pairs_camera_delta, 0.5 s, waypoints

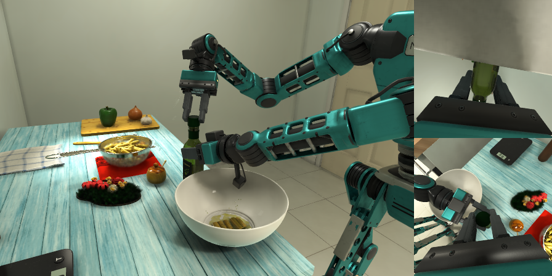R -34 -56 700, -14 96 -25, -98 -10 19, 32. L -36 34 731, -65 5 76, -73 22 -64, 47. Camera 418, 2 -94 -34

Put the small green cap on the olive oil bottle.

R: position x=+0 y=+9 z=+3 grip=-32 | L: position x=+0 y=+0 z=+0 rotation rx=-0.1 ry=+0.0 rz=+0.0 grip=-10
